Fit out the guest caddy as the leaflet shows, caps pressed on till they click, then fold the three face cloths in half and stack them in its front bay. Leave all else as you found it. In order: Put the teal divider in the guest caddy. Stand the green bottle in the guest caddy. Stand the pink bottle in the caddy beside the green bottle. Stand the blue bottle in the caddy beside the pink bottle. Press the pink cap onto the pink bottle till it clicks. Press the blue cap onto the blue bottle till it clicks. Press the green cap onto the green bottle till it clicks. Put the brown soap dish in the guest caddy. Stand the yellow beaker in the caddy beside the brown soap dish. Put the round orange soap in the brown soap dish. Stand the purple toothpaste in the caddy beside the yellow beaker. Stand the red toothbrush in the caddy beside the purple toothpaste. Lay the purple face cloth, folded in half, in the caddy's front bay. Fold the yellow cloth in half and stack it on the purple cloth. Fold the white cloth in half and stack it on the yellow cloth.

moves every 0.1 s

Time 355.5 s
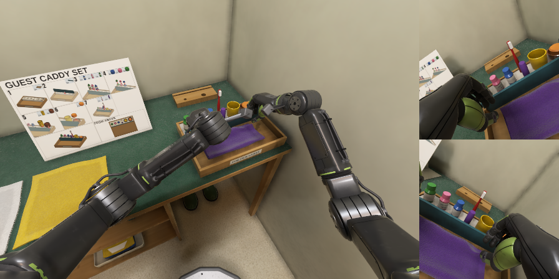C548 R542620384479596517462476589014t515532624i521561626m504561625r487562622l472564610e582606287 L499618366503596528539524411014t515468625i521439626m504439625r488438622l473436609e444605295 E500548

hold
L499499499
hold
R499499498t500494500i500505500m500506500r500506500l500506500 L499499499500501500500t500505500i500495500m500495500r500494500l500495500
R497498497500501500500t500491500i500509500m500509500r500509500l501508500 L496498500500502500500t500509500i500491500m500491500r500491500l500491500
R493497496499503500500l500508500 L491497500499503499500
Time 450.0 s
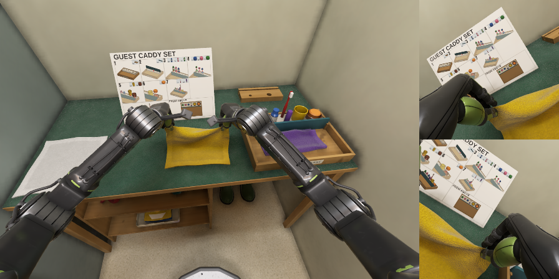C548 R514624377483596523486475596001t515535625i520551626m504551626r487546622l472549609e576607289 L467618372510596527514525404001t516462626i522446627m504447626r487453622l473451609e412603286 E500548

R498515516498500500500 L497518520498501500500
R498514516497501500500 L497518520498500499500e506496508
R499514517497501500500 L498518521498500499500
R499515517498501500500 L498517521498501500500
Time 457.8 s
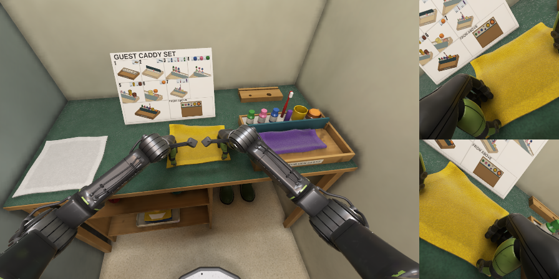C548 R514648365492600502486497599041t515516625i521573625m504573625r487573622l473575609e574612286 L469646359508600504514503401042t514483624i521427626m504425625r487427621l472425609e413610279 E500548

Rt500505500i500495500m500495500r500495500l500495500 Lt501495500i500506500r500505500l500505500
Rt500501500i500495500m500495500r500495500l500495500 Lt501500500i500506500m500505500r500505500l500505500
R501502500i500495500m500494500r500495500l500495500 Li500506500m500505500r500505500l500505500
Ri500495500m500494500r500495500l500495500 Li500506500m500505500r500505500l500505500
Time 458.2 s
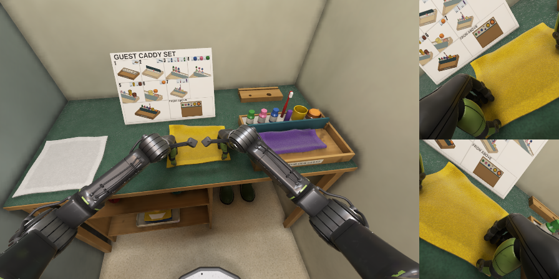C548 R514648365492600502486497599036t515516625i521567625m504568626r487567622l473569609e574612286 L469646359508600504514503401036t514483624i521434626m504430625r487433621l472431609e413610279 E500548

Ri500495500m500494500r500495500l500495500 Li500507500m500505500r500505500l500505500
Ri500495500m500494500r500495500l500495500 Li500507499m500505500r500505500l500505500
Ri500495500m500494500r500495500l500495500 Li500507499m500505500r500505500l500505500
Ri500495500m500493499r500495500l500495500 Li500507499m500505500r500505500l500505500
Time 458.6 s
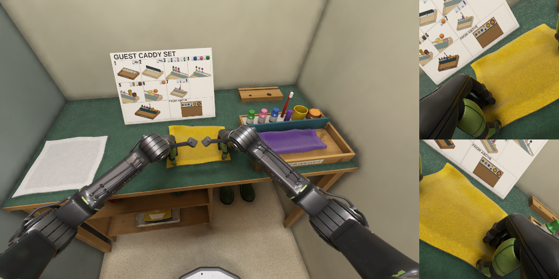C548 R514648365492600502486497599031t515515625i521560626m504562626r487561622l472563609e574612285 L469646359508600505514503401031t514484624i521441625m504435625r487439621l472437609e413610279 E500548

Ri500494500m500493499r500495500l500495500 Li500505500m500505500r500505500l500505500
R501503498i500494500m500493499r500494500l500495500 L500503498i500504500m500505500r500505500l500505500
Ri500494500m500494500r500494500l500495500 Li500505500m500506500r500505500l500505500
Ri500494500m500494500r500494500l500494500 Li500505500m500506500r500505500l500505500
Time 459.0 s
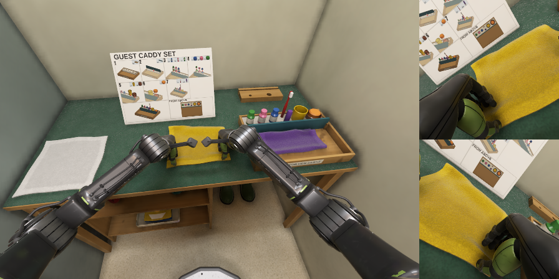C548 R514648365492600502486497599024t515516625i521554626m504555626r487554622l472557609e574612285 L469646359508600505514504401026t514484624i521447626m504438626r487445622l472444609e413610279 E500548

Ri500494499m500494500r500494500l500494500 Li500505499m500506499r500505500l500505500
Ri500494499m500494500r500495500l500494500 Lt501492500i500502499m500502499
Rm500493499 Lt501483498i499505498m500504498r500503500l501503500
Rt500515498i499496499m500497498 Lt502476496i499508497m500505498
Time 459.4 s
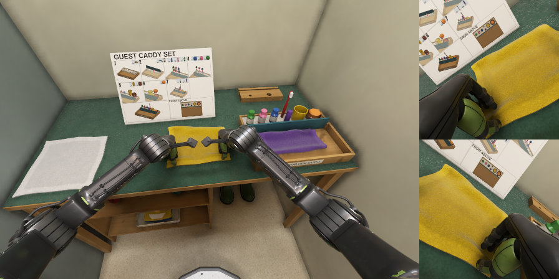C548 R514648365492600502486497599017t515516625i521547624m504550626r487548622l472550610e574612285 L469646359508600505514503401019t515481624i521452624m504442625r487450622l472449609e413610279 E500548

Rt501523496i499494498m501496497 Lt502475494i499510496m500506498r500502500l500502500
Rt502529494i499491496m501495497 L500502499t502482495i499509496m500507498r500502500l500502500
Rt501524494i499491496m501494498 Lt501483495i499510496m500506499
Rm500494498 Lt501483495
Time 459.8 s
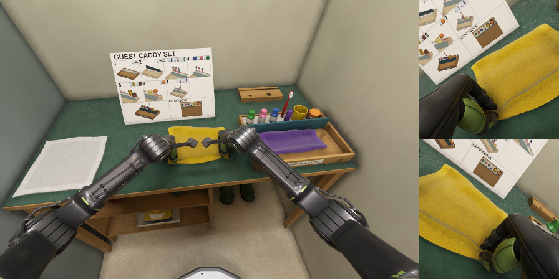C548 R514648365492600502486497599003t516529624i521546624m504548625r487547622l472549609e574612285 L469646359508600505514503401005t515470623i521454624m504447624r487452622l472451609e413610279 E500548

Rt501520495m500494498 Lt501482495m500505499
Rt501520494 L500503498t501481495m500506499
Li496509496
R502503499t501521493 L500503498t501481494m501506498
L500503498t501481494m501506498
Lt501480494
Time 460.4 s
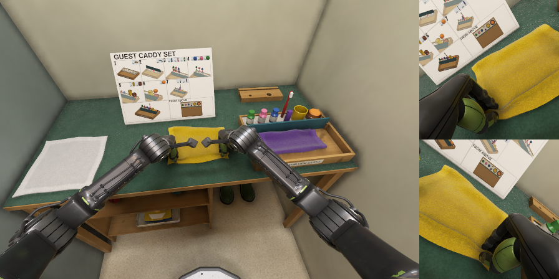C548 R514648365492600502486496599002t516529624i519546624m504547625r487547622l472549609e574612285 L469646359507600505514504401002t516469624i523454624m504449625r487453622l472451609e413610279 E500548

hold
Lm501507497
hold
L500503498
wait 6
R502500499 L501500498
R502497500500500500500 L501497499500500500500
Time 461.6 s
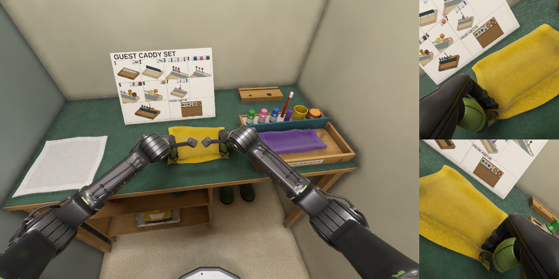C548 R514648365492600502486497599002t516529624i519546624m504547625r487547622l472549609e574612285 L469646359507600505514504401002t516468624i523453625m505449625r487453622l472451609e413610279 E500548

R502493500501500501500 L500493500
R501489500501500502500 L500488500502500499500
R500487500501500502500 L500486500
R500486501502500502500 L500487501502501499500
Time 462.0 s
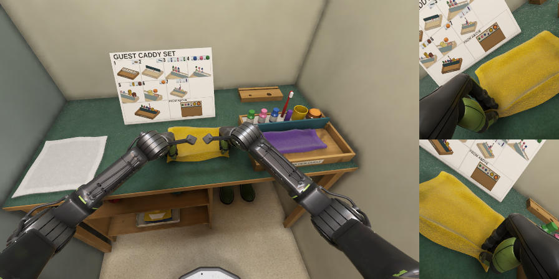C548 R514643365490599504486495599002t516529624i519546624m504546625r487547622l472549609e574611285 L469642359508599506514505401001t516468624i523453625m505451625r487453622l472451609e412609279 E500548

R500487502502501501500 L499487503
R499486505502501501500 L499486505502500500500
R498483509502500501500 L499483509502500500500
R499481512502500501500 L499481512503501499500
